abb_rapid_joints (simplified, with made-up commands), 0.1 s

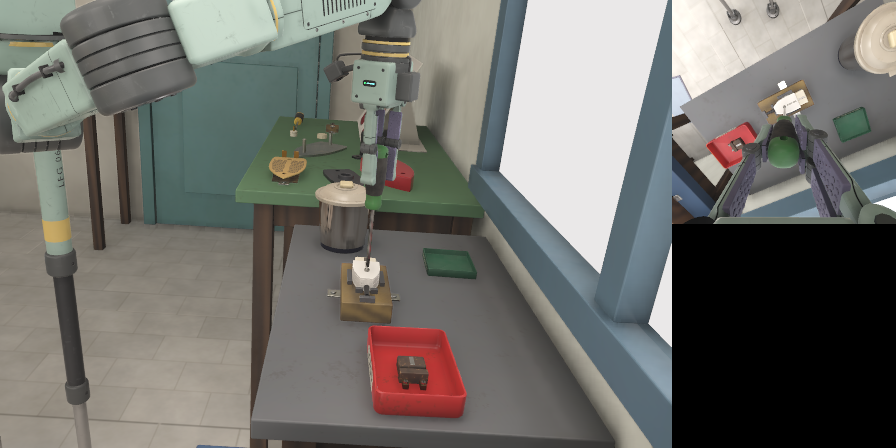R joints 35 106 -74 100 -71 102 -102, 682 145 919, 0 0 -100, 15 99 0, 28. Torso joints 546. Base. Camera 879 -623 1123, -29 89 -35, 94 33 6
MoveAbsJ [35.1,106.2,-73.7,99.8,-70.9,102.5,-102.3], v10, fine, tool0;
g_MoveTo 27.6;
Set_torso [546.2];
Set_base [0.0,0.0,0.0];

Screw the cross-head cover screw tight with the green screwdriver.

MoveAbsJ [35.2,105.9,-74.0,100.1,-71.2,102.2,-102.1], v30, fine, tool0;
g_MoveTo 18.4;
Set_base [-0.2,-0.1,0.0];
